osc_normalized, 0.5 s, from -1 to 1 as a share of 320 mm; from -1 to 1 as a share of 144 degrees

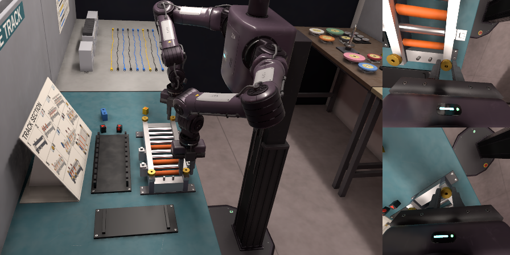R 318 -89 88, 0 0 -100, -88 47 0, 25. L 317 272 86, 0 0 -100, -100 -3 0, 26. Base. Camera 533 1241 898, -19 -82 -53, -98 17 8

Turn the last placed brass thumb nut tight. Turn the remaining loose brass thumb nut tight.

[0.000, 0.000, 0.000, 0.001, -0.001, -0.256, 0.26, 0.001, 0.000, -0.001, 0.001, -0.002, -0.260, 0.25, 0.000, 0.000, 0.000]
